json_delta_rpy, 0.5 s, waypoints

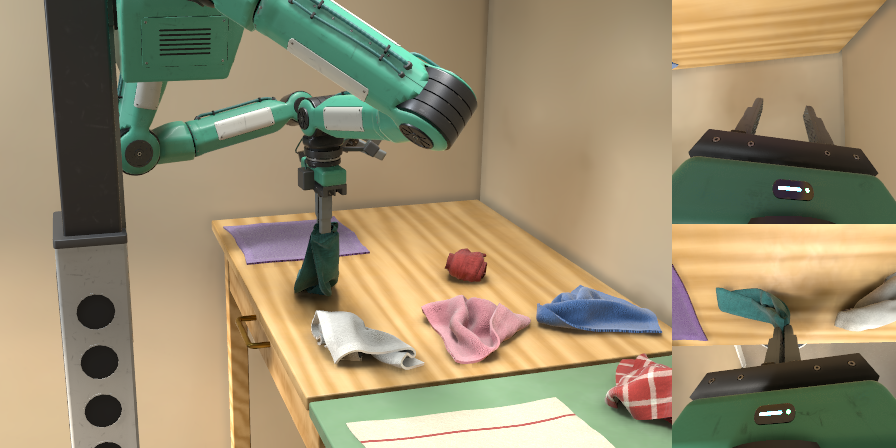R 299 -53 298, 1 4 -100, 13 -99 -4, 4. L 522 324 349, 89 -2 -46, 15 96 23, 60. Base. Camera -137 -1748 846, 25 92 -30, 97 -26 0

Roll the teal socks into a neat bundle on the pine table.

{"right": {"position": {"x": 9.0, "y": 63.6, "z": 62.9}, "rotation": {"roll": -1.8, "pitch": -2.1, "yaw": 6.5}, "grip": 0.02}, "left": {"position": {"x": 0.3, "y": 0.6, "z": -0.3}}}
